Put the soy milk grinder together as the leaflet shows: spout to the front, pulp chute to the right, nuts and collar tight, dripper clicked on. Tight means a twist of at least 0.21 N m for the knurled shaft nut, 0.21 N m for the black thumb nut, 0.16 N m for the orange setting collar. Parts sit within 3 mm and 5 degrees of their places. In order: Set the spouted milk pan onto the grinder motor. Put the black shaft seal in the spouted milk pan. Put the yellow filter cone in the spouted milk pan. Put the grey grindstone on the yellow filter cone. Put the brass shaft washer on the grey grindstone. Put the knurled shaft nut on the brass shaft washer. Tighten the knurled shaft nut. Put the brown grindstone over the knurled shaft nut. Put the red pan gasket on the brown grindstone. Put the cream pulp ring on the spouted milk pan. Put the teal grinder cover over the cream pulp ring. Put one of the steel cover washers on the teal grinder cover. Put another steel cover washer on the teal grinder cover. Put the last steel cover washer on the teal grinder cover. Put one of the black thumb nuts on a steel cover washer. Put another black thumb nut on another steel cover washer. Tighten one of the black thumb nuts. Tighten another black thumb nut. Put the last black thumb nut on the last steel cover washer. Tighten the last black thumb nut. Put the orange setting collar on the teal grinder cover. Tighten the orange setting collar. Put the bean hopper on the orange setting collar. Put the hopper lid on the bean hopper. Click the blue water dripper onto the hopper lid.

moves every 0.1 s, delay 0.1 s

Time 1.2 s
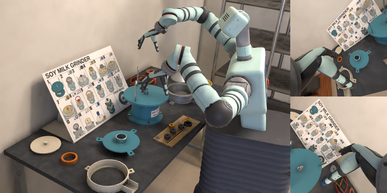C527 R507647666501600500404501527081t513490603i518589604m503590605e580611716 L518654556500600500596500473081t513510603i518411604m503410605e572636487

B499516552
B499513541
B500508528
B500504514
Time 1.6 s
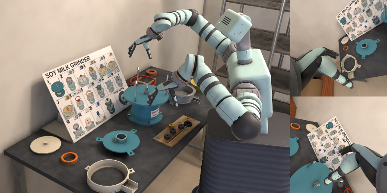C527 R500647643501600501401500515081t513490603i518589604m503590605e565611702 L525654535500600501599500485081t513510603i518411604m503410605e587636474

hold
hold
hold
hold
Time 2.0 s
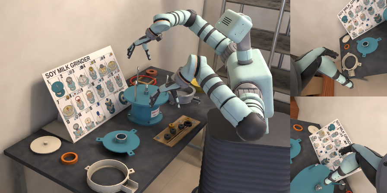C527 R499647643501600500401501514081t513490603i518589604m503590605e565611701 L525654535500600500599500486081t513510603i518411604m503410605e588636474

R502500501
R507507510500502498500t500506501i500494501m500494500
R512515521499503497500t500511501i500489501m500488500
R517523531499504496500t500511501i500488501m500488500
